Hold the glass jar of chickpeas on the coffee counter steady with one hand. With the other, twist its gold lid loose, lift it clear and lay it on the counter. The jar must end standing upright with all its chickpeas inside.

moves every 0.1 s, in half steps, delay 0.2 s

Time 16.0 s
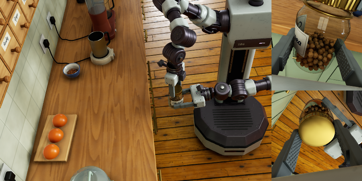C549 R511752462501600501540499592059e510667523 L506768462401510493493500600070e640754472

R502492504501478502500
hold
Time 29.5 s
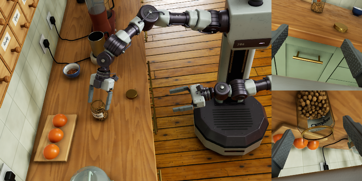C549 R418760457471583452586500448099e485697536 L506768462401510493493500600104e641754472

R521416535e513466516
R516442524
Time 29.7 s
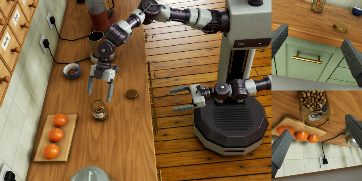C549 R421749461471582451586500448104e486691541 L506768462401510493493500600104e641754472

R510472513
R505488507
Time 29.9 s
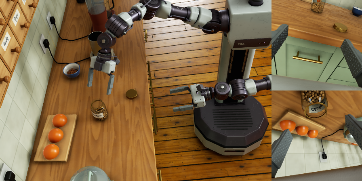C549 R423741464471582451586500448104e487687544 L506768462401510493493500600104e641754472

R503496503
hold
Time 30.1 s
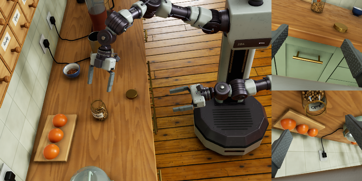C549 R423739465471583452586500448104e488686545 L506768462401510493493500600104e641754472

hold
hold
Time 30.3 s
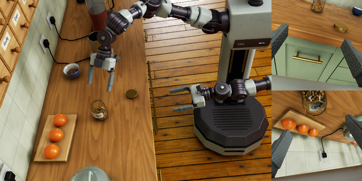C549 R423739465471583452586500448104e488686545 L506768462401510493493500600104e641754472

hold
hold
